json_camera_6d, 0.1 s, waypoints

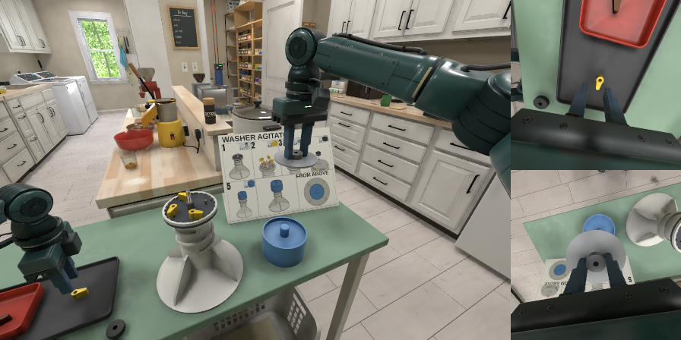R 94 -41 494, 0 89 46, -91 19 -37, 31. L -408 243 471, -1 89 45, -42 -42 81, 27. Base. Camera 502, 0 -88 -47
{"right": {"position": [0.094, -0.041, 0.494], "rotation": [0.410, 0.419, -0.810, -0.912, 0.185, -0.366], "gripper": 0.031}, "left": {"position": [-0.408, 0.243, 0.471], "rotation": [-0.909, 0.182, -0.376, -0.417, -0.416, 0.808], "gripper": 0.027}, "base": [0.000, 0.000, 0.000]}

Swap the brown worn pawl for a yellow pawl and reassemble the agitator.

{"right": {"position": [0.094, -0.041, 0.494], "rotation": [0.408, 0.424, -0.808, -0.913, 0.180, -0.367], "gripper": 0.000}, "left": {"position": [-0.406, 0.249, 0.475], "rotation": [-0.910, 0.181, -0.373, -0.415, -0.417, 0.809], "gripper": 0.027}, "base": [0.000, 0.000, 0.000]}
